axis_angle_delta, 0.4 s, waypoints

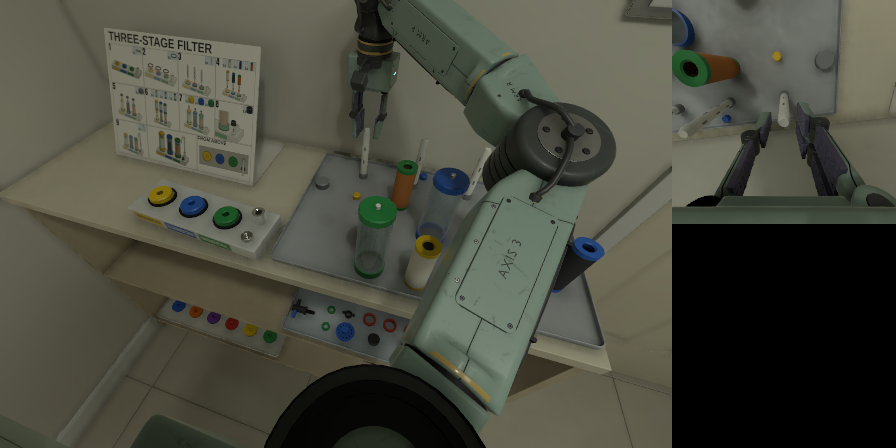R 795 134 990, 0 0 -100, 12 99 0, 32. Base. Head 18 49. Camera 230 24 1327, 62 20 -75, 31 -95 0

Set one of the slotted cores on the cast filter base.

position: 0.0 0.0 -2.1; rotation: 0.06 0.60 0.79 0.1
base: 0.0 0.0 0.0
head: 0.0 -0.1
